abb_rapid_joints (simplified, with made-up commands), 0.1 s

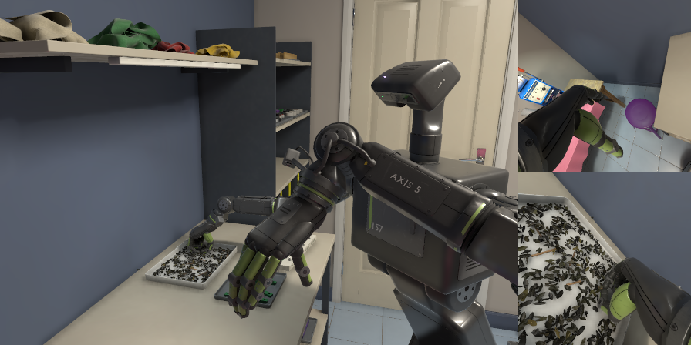R joints -16 54 41 58 66 -52 -26, 289 -753 0, 2 0 -100, 87 -49 2, 0, tips 18 39 106, 19 53 108, 6 43 72, -10 40 64, -21 39 58. L joints 102 40 -73 110 72 -96 66, 489 133 362, 0 0 -100, -100 0 0, 96, tips 15 12 123, 21 -106 124, 4 -106 125, -13 -107 122, -28 -104 102. Torso joints 458. Base. Camera 748 575 662, -46 -85 -24, -88 48 -1
T_ROB_R: MoveAbsJ [-16.1,53.7,40.7,58.1,66.1,-51.8,-25.7], v10, fine, tool0;
T_ROB_R: g_MoveTo 0.0;
T_ROB_R: Set_thumb [17.9,38.9,106.5];
T_ROB_R: Set_index [19.2,53.4,108.1];
T_ROB_R: Set_middle [6.2,43.2,71.8];
T_ROB_R: Set_ring [-9.8,40.0,63.7];
T_ROB_R: Set_little [-21.4,39.1,57.5];
T_ROB_L: MoveAbsJ [101.7,39.9,-73.0,109.5,71.9,-96.4,65.8], v10, fine, tool0;
T_ROB_L: g_MoveTo 96.0;
T_ROB_L: Set_thumb [15.1,12.0,123.1];
T_ROB_L: Set_index [21.1,-105.6,124.2];
T_ROB_L: Set_middle [4.0,-106.2,125.3];
T_ROB_L: Set_ring [-12.5,-106.9,121.5];
T_ROB_L: Set_little [-28.1,-104.4,102.2];
Set_torso [458.2];
Set_base [0.0,0.0,0.0];

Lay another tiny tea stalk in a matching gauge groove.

T_ROB_R: MoveAbsJ [-17.7,54.3,42.0,59.9,65.8,-53.2,-24.1], v80, fine, tool0;
T_ROB_R: Set_thumb [18.5,42.8,104.8];
T_ROB_R: Set_index [19.8,49.4,106.4];
T_ROB_R: Set_middle [6.2,43.2,68.9];
T_ROB_R: Set_ring [-9.8,40.0,60.8];
T_ROB_R: Set_little [-20.3,39.1,55.9];
T_ROB_L: MoveAbsJ [101.7,40.0,-73.0,109.6,72.0,-96.4,65.7], v10, fine, tool0;
